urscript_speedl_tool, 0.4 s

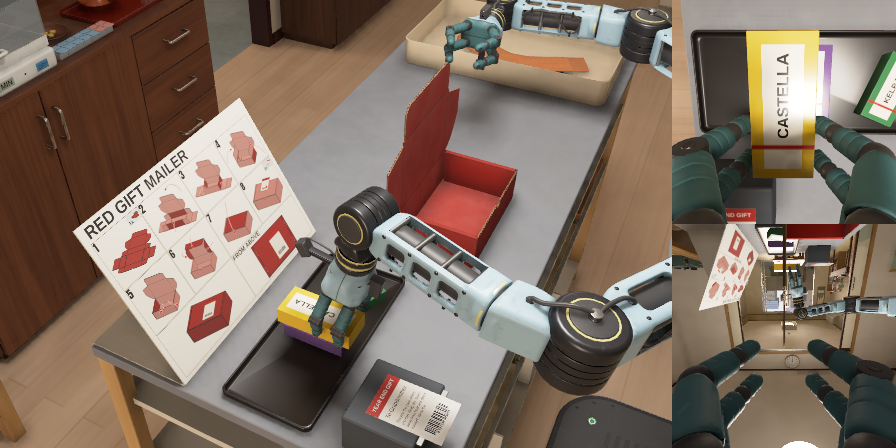R 249 658 1312, -48 0 -88, 88 0 -48, 42, tips 18 -29 131, 19 29 131, -19 29 131, -19 -29 131. L -5 816 746, -17 98 9, 48 1 88, 50, tips 19 32 131, 19 -34 131, -19 -34 131, -19 33 131. Base. Camera 1764, -1 64 77, 100 1 0

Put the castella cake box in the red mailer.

speedl(in_tool([0.000, 0.000, 0.000, 0.00, 0.00, 0.00]), a=5) # right
rq_move(158) # right
set_thumb([0.000, 0.000, 0.000]) # right
set_index([0.000, 0.000, 0.000]) # right
set_middle([0.000, 0.000, 0.000]) # right
set_ring([0.000, 0.000, 0.000]) # right
speedl(in_tool([-0.077, 0.283, -0.024, 0.00, 0.00, 0.00]), a=5) # left
rq_move(175) # left
set_thumb([0.000, 0.000, 0.000]) # left
set_index([0.000, 0.000, 0.000]) # left
set_middle([0.000, 0.000, 0.000]) # left
set_ring([0.000, 0.000, 0.000]) # left
set_base([0.000, 0.000, 0.000])
